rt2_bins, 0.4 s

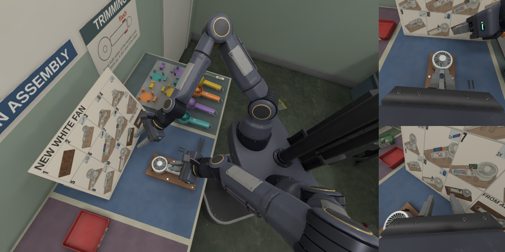R 582 -219 81, 70 12 -71, 18 -98 0, 40. L 468 -76 83, 59 -38 -71, -54 -84 0, 10. Base. Camera 537 106 773, -23 -44 -87, -96 27 12

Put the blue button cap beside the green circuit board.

0 128 128 128 128 128 128 162 128 128 127 128 128 128 255 128 128 128
